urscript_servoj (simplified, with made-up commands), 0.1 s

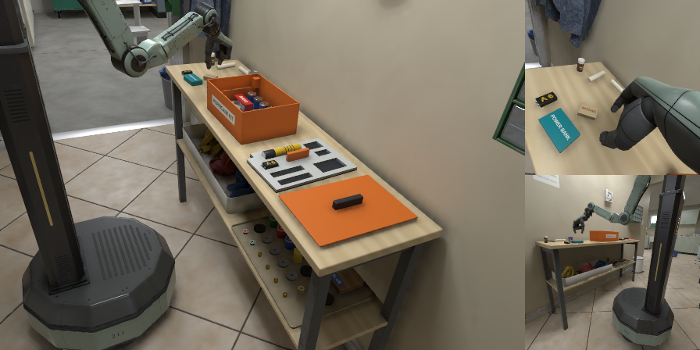R joints -20 16 98 13 -79 -3, 611 269 902, -9 15 -98, 89 46 -1, 31, tips 19 21 149, 20 91 150, 8 52 90, -13 49 80. Torso joints 683. Base. Camera -27 -1326 1471, 41 72 -55, 89 -46 6
servoj([-0.3427, 0.2876, 1.7110, 0.2259, -1.3763, -0.0500])
rq_move(186)
set_thumb([0.019, 0.021, 0.149])
set_index([0.020, 0.091, 0.150])
set_middle([0.008, 0.052, 0.090])
set_ring([-0.013, 0.049, 0.080])
set_torso([0.683])
set_base([0.000, 0.000, 0.0000])

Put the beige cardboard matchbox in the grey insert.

servoj([-0.3755, 0.3484, 1.5415, 0.3124, -1.2932, -0.1596])
rq_move(187)
set_index([0.020, 0.090, 0.150])
